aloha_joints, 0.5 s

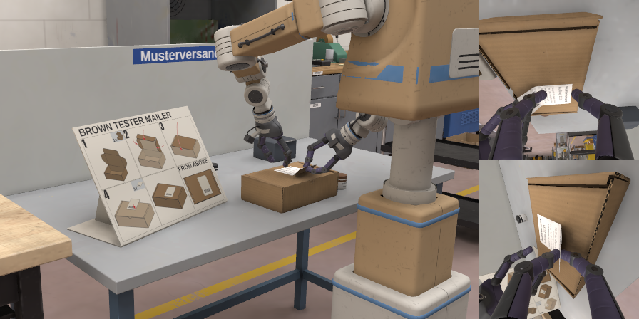R joints 71 0 -133 105 -24 -74 -19, 352 -25 103, 68 28 -68, -70 -2 -71, 0, tips 0 -5 146, 0 7 146. L joints 71 12 -97 70 -51 -2 -34, 423 31 115, 4 -42 -91, 100 3 3, 39, tips 0 28 146, 0 -28 147. Torso joints 638. Base. Camera -740 1231 548, 72 -65 -25, -67 -75 2
[1.246, 0.207, -1.693, 1.227, -0.896, -0.031, -0.598, 0.31, 0.000, 0.028, 0.146, 0.000, -0.028, 0.147, 1.244, 0.003, -2.322, 1.830, -0.427, -1.292, -0.335, 0.00, 0.000, -0.005, 0.146, 0.000, 0.007, 0.146, 0.638, 0.000, 0.000, 0.000]

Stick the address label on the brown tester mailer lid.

[1.246, 0.209, -1.693, 1.229, -0.896, -0.030, -0.598, 0.31, 0.000, 0.028, 0.146, 0.000, -0.028, 0.147, 1.243, -0.002, -2.331, 1.823, -0.420, -1.285, -0.333, 0.00, 0.000, 0.008, 0.139, 0.000, -0.007, 0.140, 0.638, 0.000, 0.000, 0.000]
